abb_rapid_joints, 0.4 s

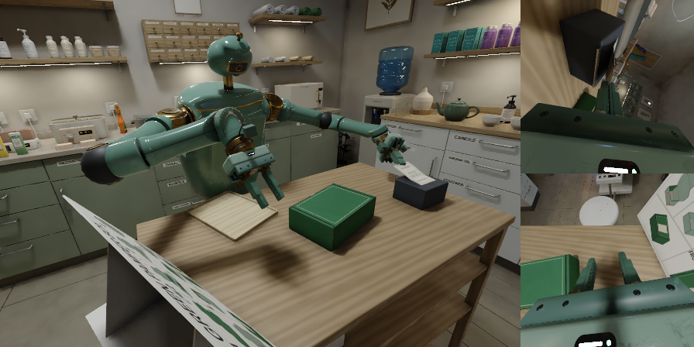R joints 94 59 -70 125 82 -100 -85, 584 -256 185, 70 -2 -71, -2 -100 1, 40. L joints 62 64 -51 80 147 -42 -140, 668 345 110, 67 -67 -32, 33 -11 94, 0. Torso joints 208. Camera 922 -597 444, -68 63 -38, 69 72 -5
T_ROB_R: MoveAbsJ [94.2,59.1,-70.1,125.2,82.0,-100.0,-84.9], vmax, fine, tool0;
T_ROB_R: g_MoveTo 40.1;
T_ROB_L: MoveAbsJ [62.1,63.7,-51.1,80.5,146.6,-42.3,-139.6], vmax, fine, tool0;
T_ROB_L: g_MoveTo 0.2;
Set_torso [207.7];

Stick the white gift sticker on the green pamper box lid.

T_ROB_R: MoveAbsJ [94.1,59.2,-70.0,125.1,81.9,-99.8,-85.0], vmax, fine, tool0;
T_ROB_L: MoveAbsJ [72.2,72.1,-57.7,99.8,127.0,-33.4,-112.4], vmax, fine, tool0;
T_ROB_L: g_MoveTo 0.0;
